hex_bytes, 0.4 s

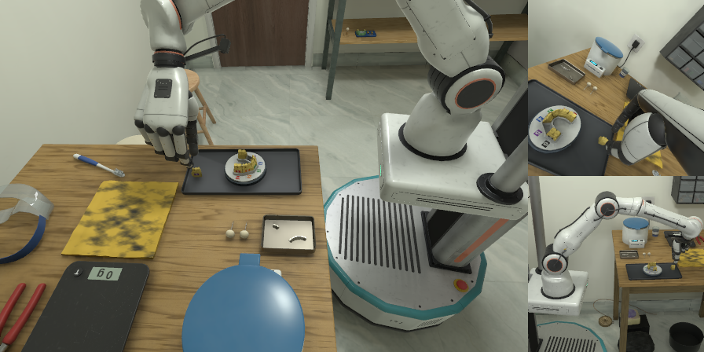R -196 452 465, 0 100 -2, -11 -2 -99, 8, tips 21 46 177, 22 87 178, 9 62 105, -14 57 94, -30 56 85. Base. Camera 528, -4 76 65, 100 5 0

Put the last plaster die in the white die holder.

8078149637E07F4800F19800800800800800800800800800800800800800800800800800800
